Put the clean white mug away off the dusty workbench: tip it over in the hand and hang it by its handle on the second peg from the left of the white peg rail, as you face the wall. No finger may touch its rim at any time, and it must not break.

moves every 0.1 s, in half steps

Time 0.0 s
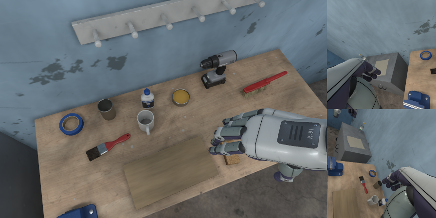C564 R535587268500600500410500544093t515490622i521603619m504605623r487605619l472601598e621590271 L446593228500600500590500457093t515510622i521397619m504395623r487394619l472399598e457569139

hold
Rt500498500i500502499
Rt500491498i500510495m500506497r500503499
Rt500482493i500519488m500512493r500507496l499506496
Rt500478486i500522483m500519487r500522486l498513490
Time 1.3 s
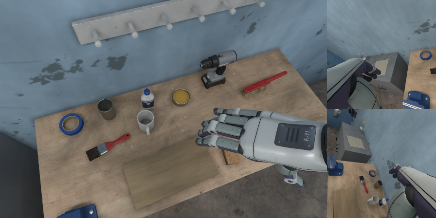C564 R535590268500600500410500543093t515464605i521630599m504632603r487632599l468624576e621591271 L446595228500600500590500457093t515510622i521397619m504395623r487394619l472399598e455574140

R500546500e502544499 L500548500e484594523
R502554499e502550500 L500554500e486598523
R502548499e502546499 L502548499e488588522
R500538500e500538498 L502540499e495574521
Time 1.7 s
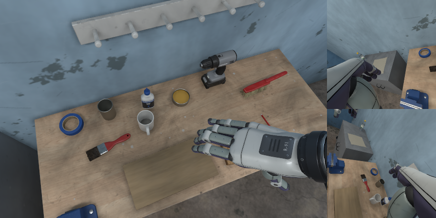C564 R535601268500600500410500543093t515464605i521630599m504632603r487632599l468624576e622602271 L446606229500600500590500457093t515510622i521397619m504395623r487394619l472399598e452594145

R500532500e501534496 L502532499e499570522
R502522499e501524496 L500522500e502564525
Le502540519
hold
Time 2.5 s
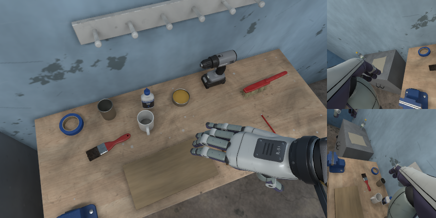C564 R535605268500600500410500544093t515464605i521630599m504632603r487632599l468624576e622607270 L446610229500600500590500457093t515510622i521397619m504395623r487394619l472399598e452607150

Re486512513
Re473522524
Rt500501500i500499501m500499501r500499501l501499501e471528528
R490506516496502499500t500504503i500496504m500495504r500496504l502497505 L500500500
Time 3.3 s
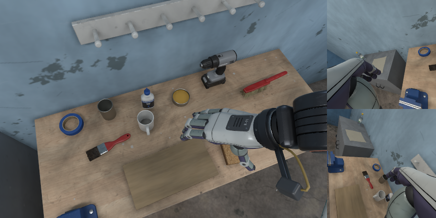C564 R527611281503599488413509548093t515472613i521620608m504623611r487623608l471617586e614611277 L446610228500600500590500457093t515510622i521397619m504395623r487394619l472399598e452607150

R451550581478512499500t500504503i500501500m500499500r500497503l501498503e460530527
R456554580479514501500t500511506i500496502m500496502e458540527
R458556578480514505500t500499500i500498502m500498502r500498501l500500501e459550525
R463558575480512505500t500501501i500499501m501500500l500499500e464552520
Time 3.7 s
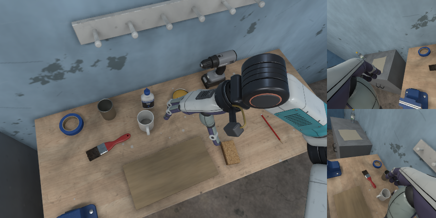C564 R519622296501596473417516554093t515479617i521617610m504619613r487620611l471615588e605620282 L446610228500600500590500457093t515510622i521397619m504395623r487394619l472399598e452607150

R468560572482512506500t500509504i500495503m500497501e453568517
R472564571482512508500t500499498i500499500m500500501e457572514
R476570572481514510500t500503501i500496502m500498501e467562508
R480572573481514512500t500493496i500503499m500501500l500499502e477552503
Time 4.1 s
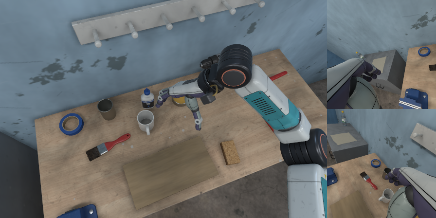C564 R512638313491590457422520559093t515480617i521615611m504618614r487619611l471614588e596633286 L446610229500600500590500457093t515510622i521397619m504395623r487394619l472399598e452607150

R485576570483514512500i500502499e482548500
R489580569485516513500
R494582566486516515500l500501499
R499584562487518518500
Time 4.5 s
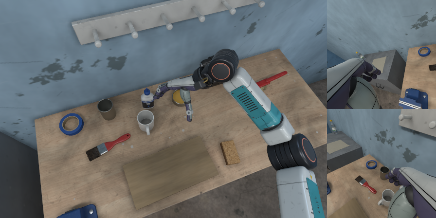C564 R509656328476582448427520565093t515476615i521617610m504619614r487619611l471613589e593644285 L446610229500600500590500457093t515510622i521397619m504395623r487394619l472399598e452607150

R504588559487518518500
R508590553489518520500
R507594547490520522500
R510596542490522522500
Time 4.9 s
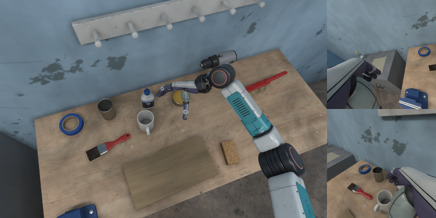C564 R510676339456571446434515574093t515476615i521617610m504619614r487619611l471614589e591657282 L446610229500600500590500457093t515510622i521397619m504395623r487394619l472399598e452607150

R514598536492524523500
R513598530494526523500
R513598522494526525500
R513594515494526525500
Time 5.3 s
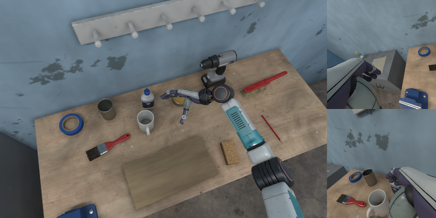C564 R512697346434558453447508584093t515476615i521617610m504619614r487619611l471614589e590672274 L446610229500600500590500457093t515510622i521397619m504395623r487394619l472399598e452607150

R510592509496526524500
R507588504498526524500
R507586498496526526500
R506580493496526524500
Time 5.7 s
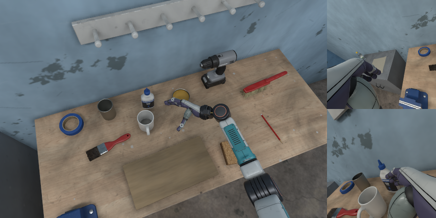C564 R513713347418545464461503592093t515476615i521617610m504619614r487619611l471614589e587686264 L446610229500600500590500457093t515510622i521397619m504395623r487394619l472399598e452607150

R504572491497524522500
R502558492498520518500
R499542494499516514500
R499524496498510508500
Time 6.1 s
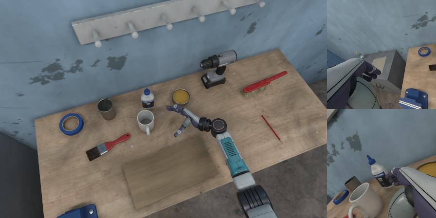C564 R513727346408531478477500597093t515476615i521617610m504619614r487619611l471614589e581694256 L446610229500600500590500457093t515510622i521397619m504395623r487394619l472399598e452606150

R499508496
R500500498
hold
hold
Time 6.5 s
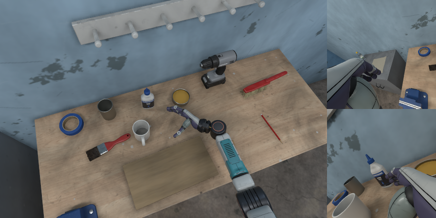C564 R513727345407531478477500597093t515476615i521617610m504619614r487619611l471614589e581695255 L446610229500600500590500457093t515510622i521397619m504395623r487394619l472399598e452606150

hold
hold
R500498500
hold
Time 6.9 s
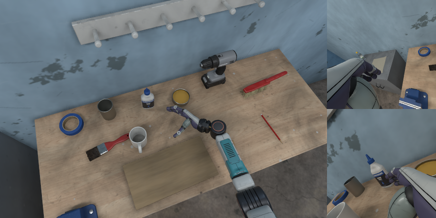C564 R513727345407531478477500597093t515476615i521617610m504619614r487619611l471614589e581695255 L446610229500600500590500457093t515510622i521397619m504395623r487394619l472399598e452607150

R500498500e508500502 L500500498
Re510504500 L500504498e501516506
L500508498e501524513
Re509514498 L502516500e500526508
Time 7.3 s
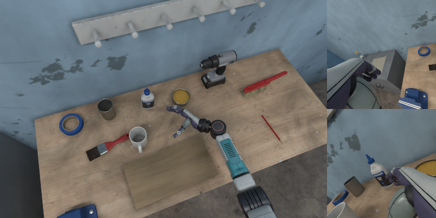C564 R513727346407531478477500597093t515476615i521617610m504619614r487619611l471614589e582696255 L446612228500600500590500457093t515510622i521397619m504395623r487394619l472399598e452609151

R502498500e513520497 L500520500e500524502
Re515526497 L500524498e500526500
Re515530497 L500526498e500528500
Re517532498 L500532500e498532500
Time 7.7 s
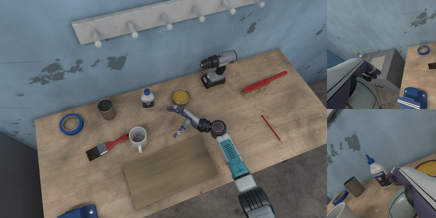C564 R513727346407531478477500597093t515476615i521617610m504619614r487619611l471614589e585701255 L446618228500600500590500457093t515510622i521397619m504395623r487394619l472399598e452615151

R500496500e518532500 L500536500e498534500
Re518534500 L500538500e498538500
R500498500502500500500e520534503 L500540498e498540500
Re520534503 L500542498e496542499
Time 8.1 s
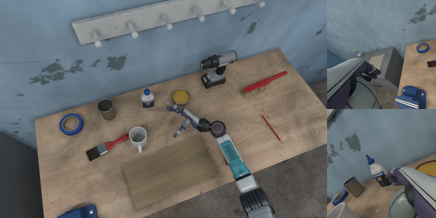C564 R513727346407531479477500597093t515476615i521617610m504619614r487619611l471614589e589709255 L446627228500600500590500457093t515510622i521397619m504395623r487394619l472399598e451624151

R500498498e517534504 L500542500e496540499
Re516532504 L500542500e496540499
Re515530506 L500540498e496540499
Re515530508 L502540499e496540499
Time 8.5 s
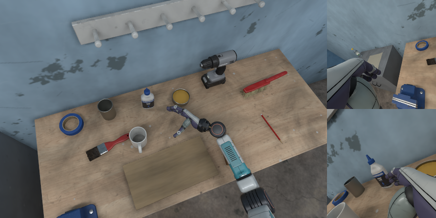C564 R513727345407531479477500597093t515476615i521617610m504619614r487619611l471614589e593716256 L446636228500600500590500457093t515510622i521397619m504395623r487394619l472399598e451633151

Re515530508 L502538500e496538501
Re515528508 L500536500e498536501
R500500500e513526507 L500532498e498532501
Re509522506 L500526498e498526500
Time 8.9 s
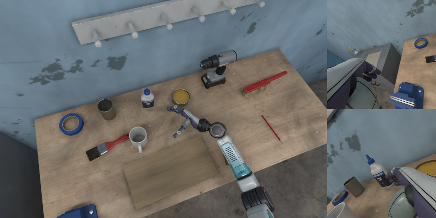C564 R513727346407531479477500597093t515476615i521617610m504619614r487619611l471614589e596722258 L446644228500600500590500457093t515510622i521397619m504395623r487394619l472399598e450641151

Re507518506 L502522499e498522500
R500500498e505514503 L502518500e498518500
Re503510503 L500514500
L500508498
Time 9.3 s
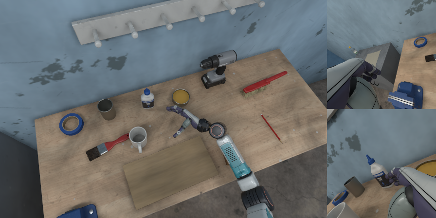C564 R513727346407531479477500597093t515476615i521617610m504619614r487619611l471614589e597725258 L446647229500600500590500457093t515510622i521397619m504395623r487394619l472399598e449644151

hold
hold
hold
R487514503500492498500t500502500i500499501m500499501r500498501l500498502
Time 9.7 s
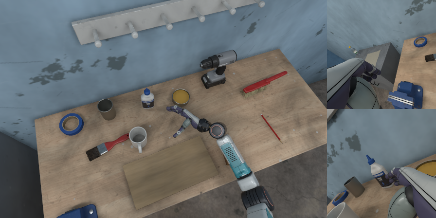C564 R513727346408531478477500597093t515476615i521617610m504619614r487619611l471614589e597725258 L446648228500600500590500457093t515510622i521397619m504395623r487394619l472399598e449645151

R473524508501484496500t500506502i500496503m500495504r500495504l500495505
R465526510501480496500t500509504i500492506m500492506r500492506l500492507
R462526505501480496500t501510505i500490506m500489506r500490507l501490507
R460522503501478494500t501509505i500491505m500494503r500493504l501496503
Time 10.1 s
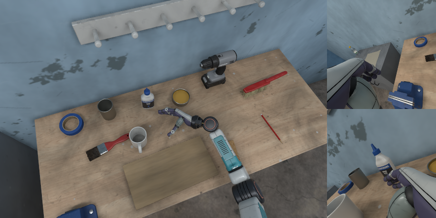C564 R505733346413534464462500593093t515485620i521608616m504609620r488610618l472605596e588723265 L446648228500600500590500457093t515510622i521397619m504395623r487394619l472399598e449645151

R459518500501478494500t500505503m500494503r500493503l500496503 L500500500
R457512498503478495500i500496502m500496502l500497502
R458512494503478495500i500499500m500499500l500497502
R459506490503478497500t500514501i500490504m500493502
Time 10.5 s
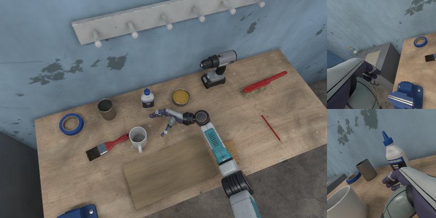C564 R496736345422538451447500585093t515490622i521604618m504606622r488605620l472601598e577718272 L446648228500600500590500457093t515510622i521397619m504395623r487394619l472399598e449645151

R458506486503478497500t500501500i500499500m500499500
R459502484503478497500t501510502i500497501m500497501
R461500482503478497500t500494499i500504499m500502500
R466498479503480497500m500502500 L502498499
